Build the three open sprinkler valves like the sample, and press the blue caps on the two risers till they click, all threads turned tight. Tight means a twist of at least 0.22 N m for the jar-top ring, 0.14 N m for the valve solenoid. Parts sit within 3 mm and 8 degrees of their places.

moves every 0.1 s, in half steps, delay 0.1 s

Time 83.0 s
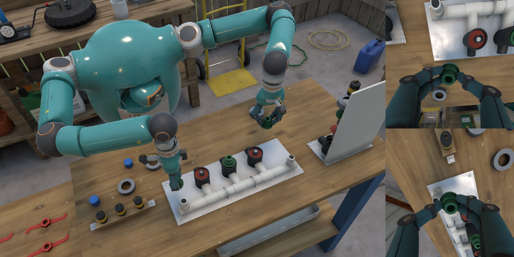C547 R476690375499600500489500599025t500478645i512520646m488521647e402642378 L545690420500600500403500477024t500521645i512480646m488480647e564636492

R577508566 L452510412
R554514548i500495498m500490497 L465514437
R532514529 L480516463
R513516513t500509497i500494498 L492516484
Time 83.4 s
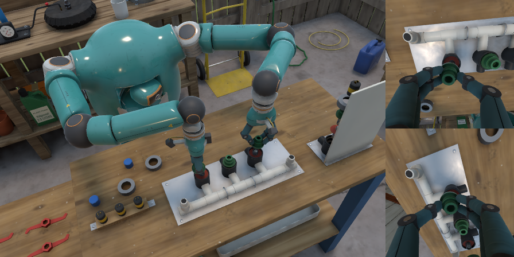C547 R488692386499600500489500599025t500478645i512519646m488521647e415643384 L537693406500600501403500477024t500521645i512480646m488480647e562642475

R503516505501500497500 L497514495
R499510498 L500512500
R499506498
L501502502
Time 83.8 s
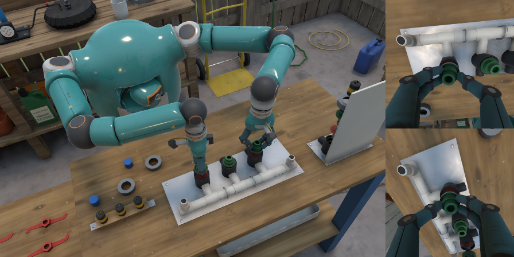C547 R489695387501600500489500599025t500479645i512519646m488521647e414645383 L536695405500600500403500477024t500521645i512480646m488480647e562643475

hold
L500500500
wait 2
R501510497505500504500 L499502503501500494500
R499520496511500505500 L498504504503500491500
